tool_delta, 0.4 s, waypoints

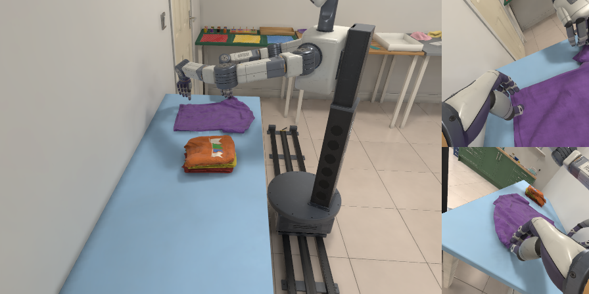R 60 787 1766, 10 96 -24, 0 -24 -97, 0, tips 15 43 122, 20 57 125, 4 54 124, -12 52 121, -27 53 109. L -174 734 1636, 8 100 -1, 23 -2 -97, 32, tips 15 -24 124, 21 -70 125, 4 -71 126, -12 -71 122, -28 -73 109. Base. Camera 816, 0 55 84, 100 -1 0

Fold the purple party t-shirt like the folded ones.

R500500500500500500500t501508497i500492497m500500499r500500500l500501500 L475452533498499515494t500495500i500503500m500501499r500501500l500500500
